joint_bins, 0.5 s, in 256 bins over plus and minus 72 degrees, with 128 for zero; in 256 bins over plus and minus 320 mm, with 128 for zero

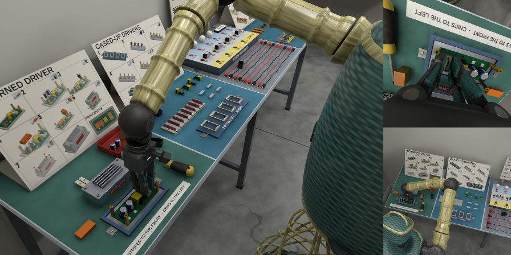R joints 106 4 62 104 -79 -61 94, 587 204 50, -1 1 -100, 2 100 1, 17. Torso joints 637. Base. Camera 197 647 726, 37 -69 -62, -87 -49 3

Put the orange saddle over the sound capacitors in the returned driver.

123 120 137 112 131 117 66 91 128 128 128 128
